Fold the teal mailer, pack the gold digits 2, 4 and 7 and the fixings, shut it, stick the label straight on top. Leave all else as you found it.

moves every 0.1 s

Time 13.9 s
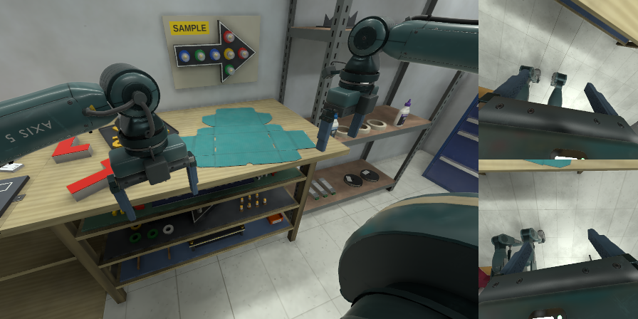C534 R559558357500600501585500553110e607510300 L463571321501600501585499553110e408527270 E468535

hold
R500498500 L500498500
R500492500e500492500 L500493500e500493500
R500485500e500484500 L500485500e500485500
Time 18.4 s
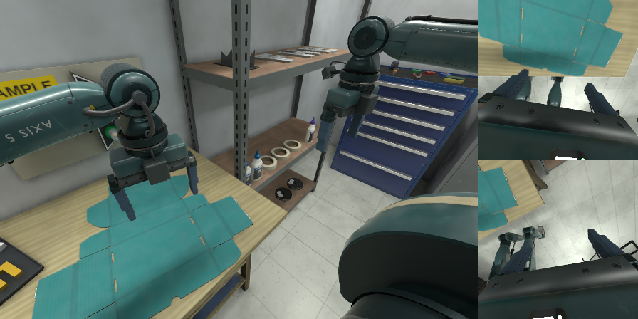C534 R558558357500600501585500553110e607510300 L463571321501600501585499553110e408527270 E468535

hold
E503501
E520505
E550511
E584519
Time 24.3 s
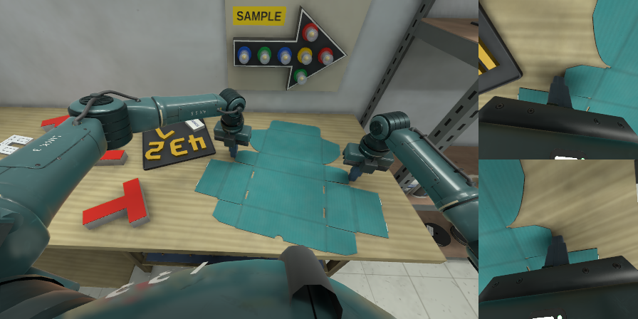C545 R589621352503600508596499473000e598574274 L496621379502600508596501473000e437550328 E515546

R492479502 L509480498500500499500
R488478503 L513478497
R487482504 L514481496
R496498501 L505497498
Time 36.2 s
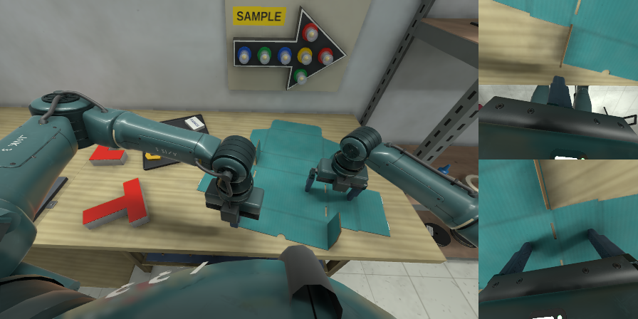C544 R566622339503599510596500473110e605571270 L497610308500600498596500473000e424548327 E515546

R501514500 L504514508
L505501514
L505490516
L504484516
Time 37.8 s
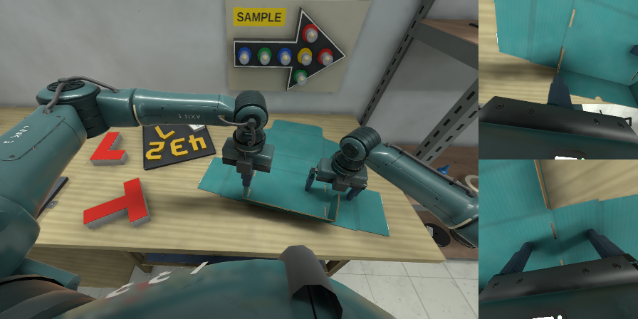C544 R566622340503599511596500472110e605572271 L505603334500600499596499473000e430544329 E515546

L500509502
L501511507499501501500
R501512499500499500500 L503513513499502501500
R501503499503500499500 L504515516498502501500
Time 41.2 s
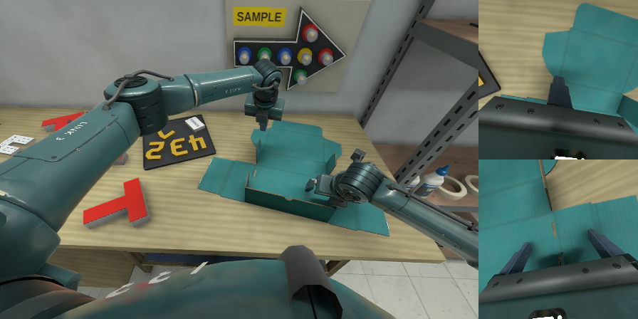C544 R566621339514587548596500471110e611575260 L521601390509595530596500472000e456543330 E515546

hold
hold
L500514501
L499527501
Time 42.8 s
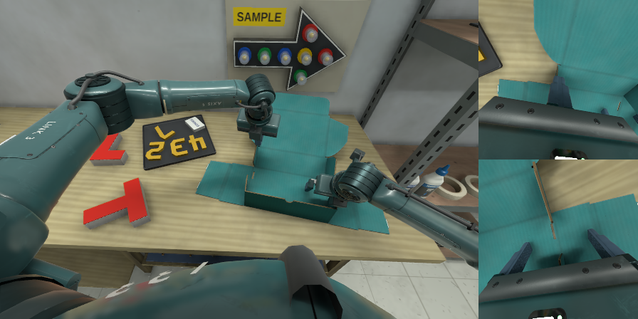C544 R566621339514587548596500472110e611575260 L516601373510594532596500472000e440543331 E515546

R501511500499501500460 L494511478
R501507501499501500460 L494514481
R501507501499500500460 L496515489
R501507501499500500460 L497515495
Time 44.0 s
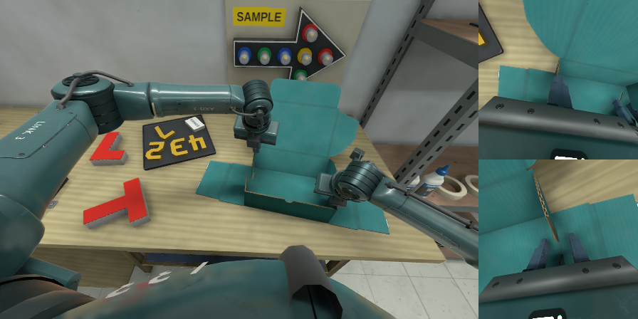C544 R566621339514587548596500471040e611575260 L514601365509595531596499473000e436542330 E515546

L493520475
R501507500499500500500 L493520479
L496516488
L498511497
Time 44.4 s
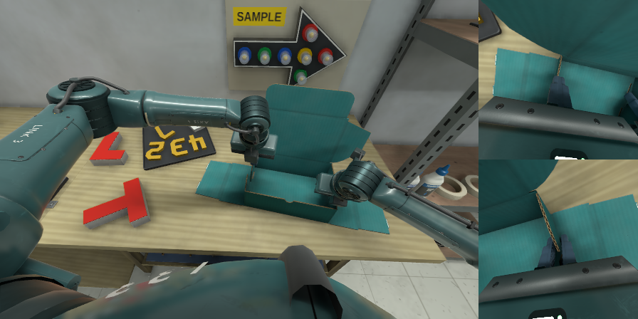C544 R566621339514587548596500472009e611575260 L512605355508595531597500476000e433544330 E515546

hold
hold
R502509500500498499500
R502510500500497499500
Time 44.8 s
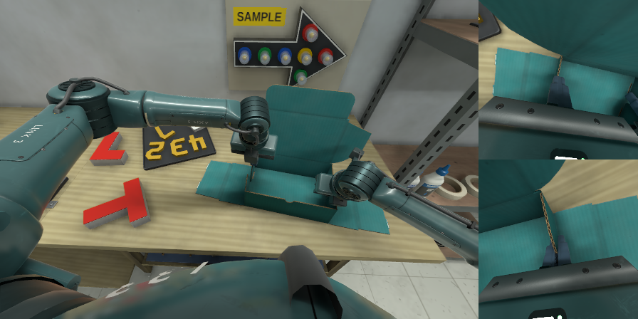C544 R565621340512587548597500475002e611575260 L511606355508595530597500476000e433544330 E515546

R502511500500498500500
R502511500500499500500 L498506503
L489497503498499501500
L478489504496499501500
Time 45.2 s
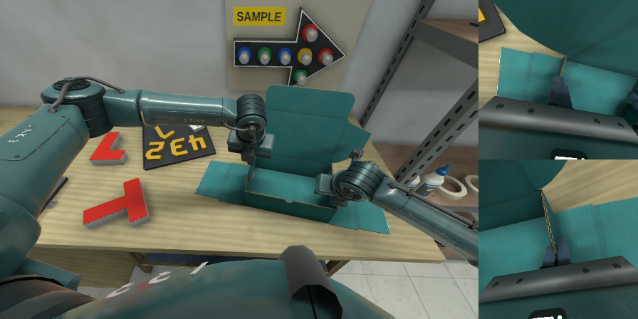C544 R565621339512587548597500476002e611575260 L509605355507595529597500476000e431544329 E515546

L464492504494500501500
L452503504492500502500
L447510504491500502500
L448512504491500502500
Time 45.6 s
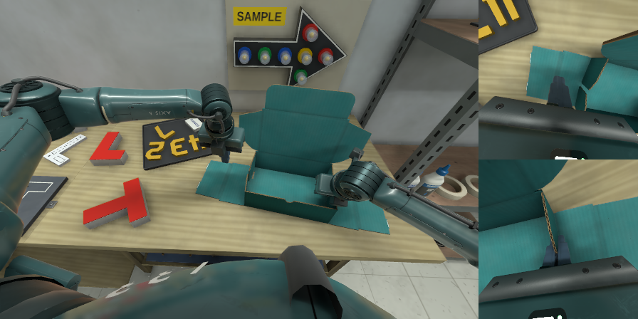C544 R565621339512587548597500476002e611575259 L490604357505598519597500476000e416542325 E515546

L449514504491500502500
L452518504492500502500
L464529504495500502500
L477538504e491509493
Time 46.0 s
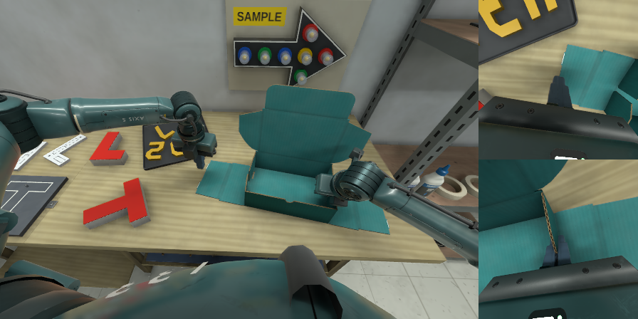C544 R565621339512587548597500476002e611575259 L471613359503600509597499476000e404545318 E515546

L489527503
L496510502
hold
hold
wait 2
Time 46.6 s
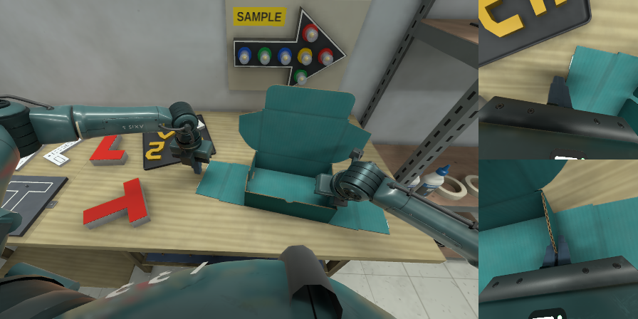C544 R565621339512587548597500476002e611575259 L467620359502600509597500476000e403546318 E515546

L502499501
hold
hold
hold
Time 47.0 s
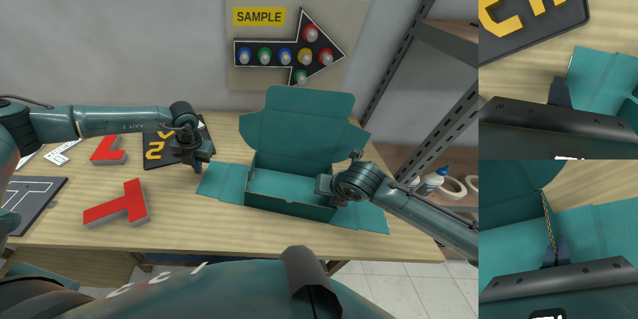C544 R565621339512587548597500476002e611575259 L468619359502600509597500476000e403546318 E515546

L502508501
L504514501
L506512500
L507505499
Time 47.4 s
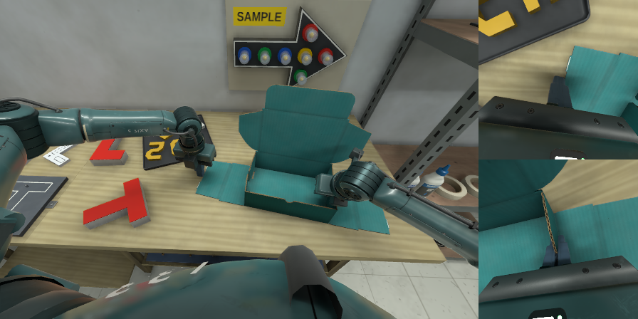C544 R565621339512587548597500476002e611575259 L469623359502600509597500476000e405548319 E515546

L506502499
L504501500
L504498500
L504495500
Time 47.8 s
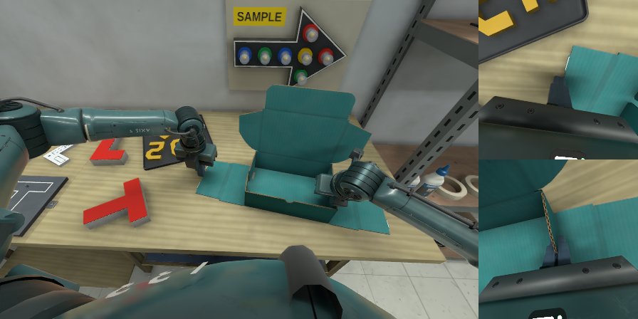C544 R565621339512587548597500476002e611575259 L470622359501600509597501476000e405548319 E515546

L505489500
L506485499
L509482498499501496500
L512481498498501493500
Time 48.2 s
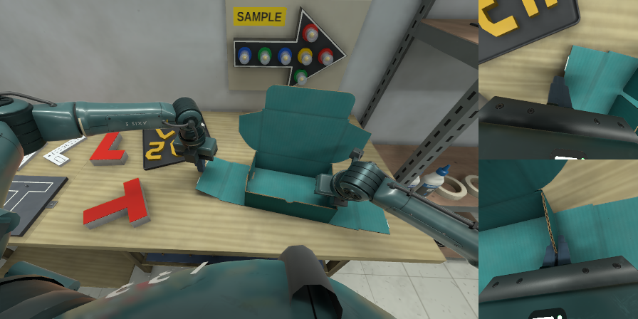C544 R565621339512587548597500476002e611575259 L471616359504600508597498476000e405546319 E515546

L517482497497500489500
L520486496497500486500
L519493496496500483500
L518499496495500481500
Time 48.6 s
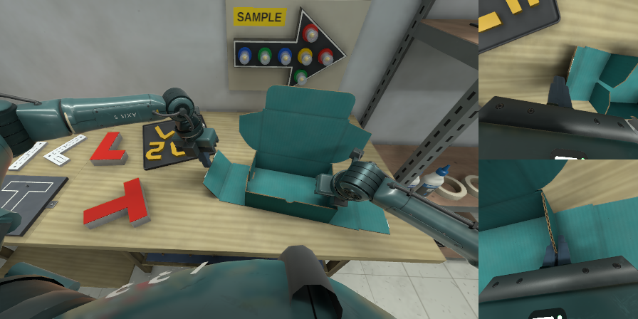C544 R565621340512587548597500476002e611575259 L477610357524597503595477477000e401545317 E515546

L517503496495500481500
L515504497495500482500
L514507497495500482500
L513511498496500484500
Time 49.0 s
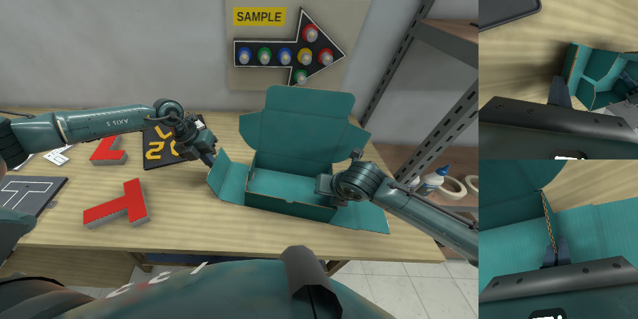C544 R565621339512587548597500476002e611575259 L482612356549587497585452479000e397550313 E515546

L510517499498500491500
L511517498500500497500
L511508497503499502500
L510489499507497506500
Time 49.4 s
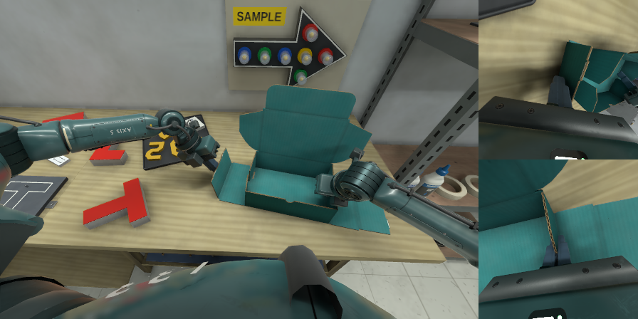C544 R566621339512587548597500476002e611574259 L486615355551586499584450479000e398553312 E515546

L514477499509496507500e504485507
L519474499510496506540e507484509
L522476500511496505540
L524480500512495504540
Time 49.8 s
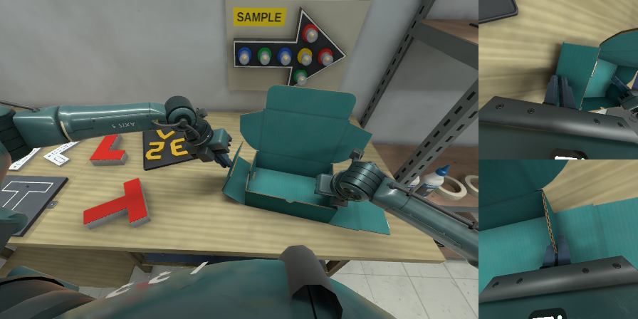C544 R566621340512587548597500475002e611575259 L493605354543589515589461478011e400547315 E515546

L527485500512495503540
L528490501512496502540
L528496501511496503532
L527501501511496504500
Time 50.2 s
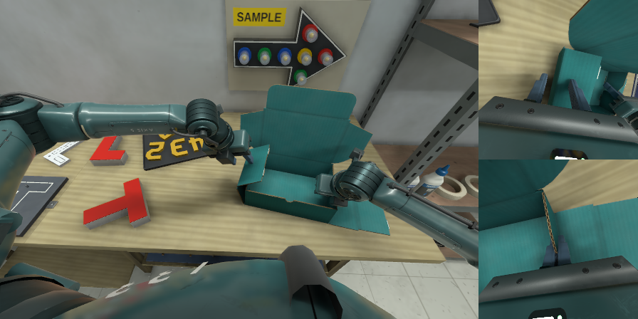C544 R566621340512587548597500475002e611575260 L505601353539587532592468477047e408547321 E515546

L523504502510497506500
L517508503509498508500
L511512505508498511500
L507514505507499512500
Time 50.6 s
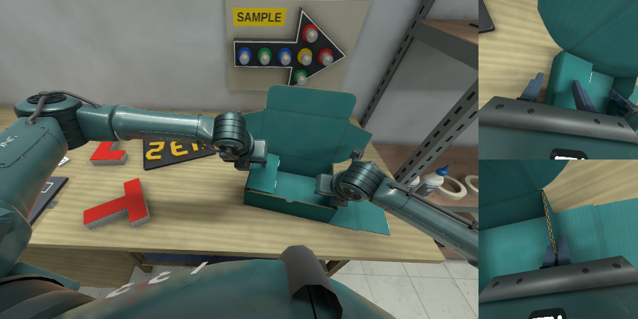C544 R566621340513587548597500475002e611575260 L511604353527586544595483476057e420548326 E515546

L504510504504499508500
L501506503
hold
hold
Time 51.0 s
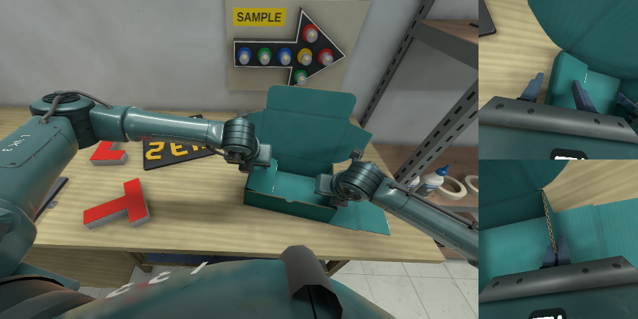C544 R566621340512587548597500475002e611575260 L512606353523586546596487476057e424549327 E515546

L502507507501501507496
L504511510503502513492
L505515508502502510500
L504518503501501504496
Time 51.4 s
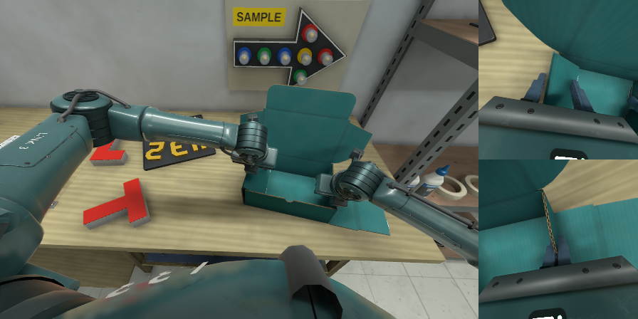C544 R566621340512587548597500475002e611575260 L514610356514586548596499473045e431549329 E515546

L501519501500500502500
L500519501500499503500
L499517501501500503500
L498515501501500504500
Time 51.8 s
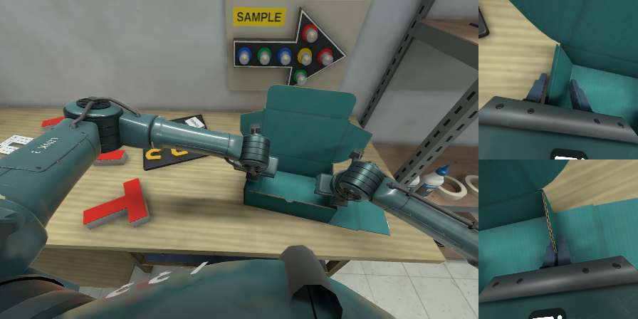C544 R566621339512587548597500475002e611575259 L513617356511586549596503474045e434552328 E515546

L498509502
L500504502500500502460
L498502502500500502460
L496500502501500503460
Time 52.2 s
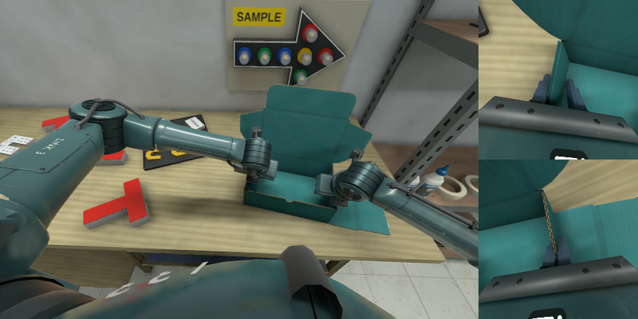C544 R566621339512587548597500475002e611575259 L513619356508587550596507474029e435553328 E515546

L494499503501500503500
hold
L499501502
hold
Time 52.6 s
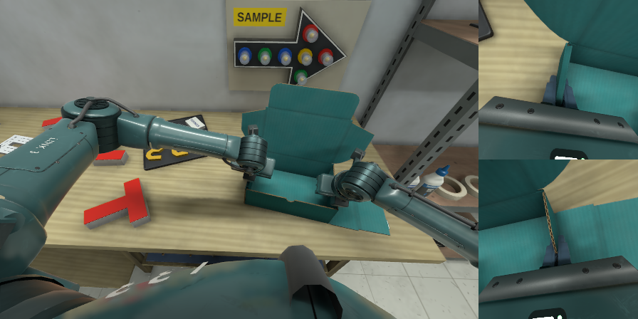C544 R566621340511587548597501476002e612575259 L512618356510586549596505473010e433552328 E515546

hold
hold
hold
hold
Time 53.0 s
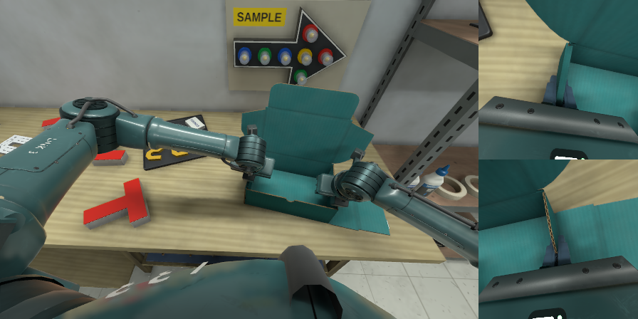C544 R566621340511587549597501476002e612575259 L512618356511587549596504473009e433552328 E515546

L500510501502499506506
L500516501
L500520501502499506500
L501521501501499505506
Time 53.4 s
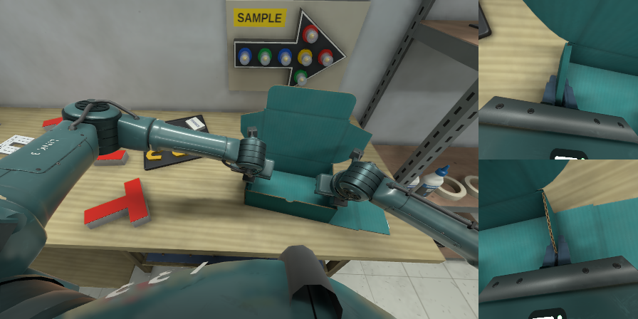C544 R566622340513587548597500475002e611575260 L512619357510586550596504473012e433553329 E515546

L501522500
L501521500500499505506
hold
hold
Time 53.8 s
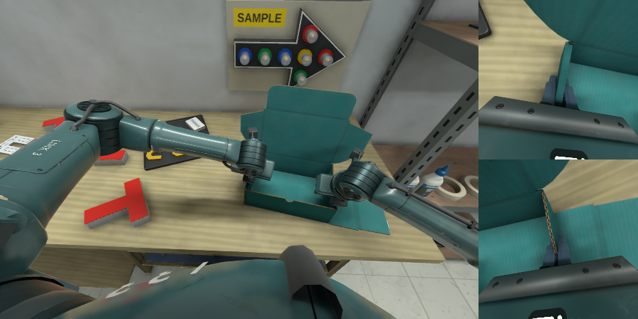C544 R566621340513587548597500475002e611575260 L512620357509586550596505473012e434553329 E515546

L501520500500499504500
hold
hold
hold
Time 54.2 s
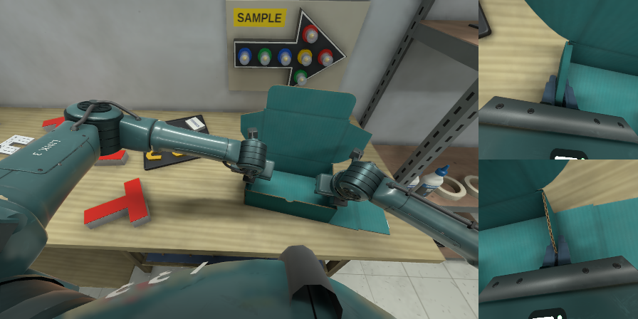C544 R566621340513587548597500475002e611575260 L512620357509586550596505473012e434553329 E515546

hold
L501519500500499504510
L501519500500499504504
L502516500501500503514
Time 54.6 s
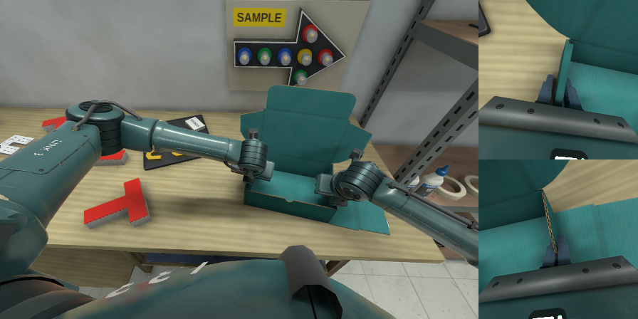C544 R566621340512587548597500475002e611575260 L511621357508587549596506473021e434553328 E515546

L502509501501499499500
L503498501500499495500
L502494502501499494500
L502495502
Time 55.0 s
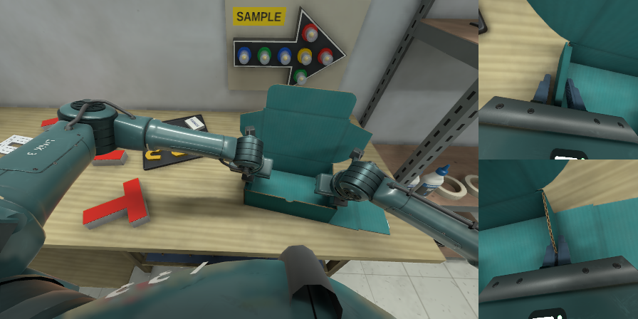C544 R566621339512587548597500475002e611575259 L511619356513587547596501473030e431553328 E515546

R501511499
hold
hold
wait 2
L499502500
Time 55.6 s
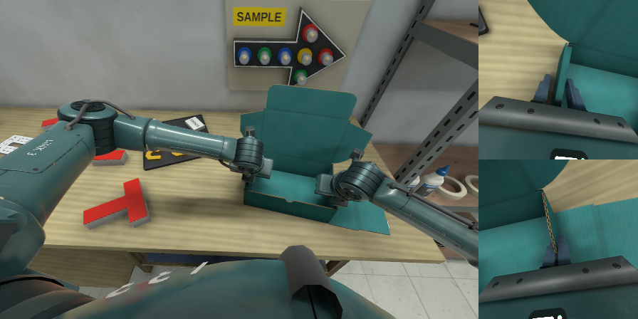C544 R566621339512587548597500475002e611575259 L512619356513586549596500474030e431553328 E515546

hold
L500502501
hold
hold
R501504499499500500518 L500503501499500500470
